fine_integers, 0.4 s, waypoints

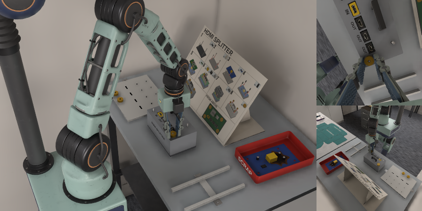R 386 161 959, 1 1 -100, 99 -12 1, 25. Base. Camera -137 -770 1970, 34 69 -64, 89 -45 0
38594,16142,95898,-23483,-20828,-188,2525,0,0,0

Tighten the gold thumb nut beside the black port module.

38587,16213,95917,-26992,-16028,-157,1382,-49,-18,2
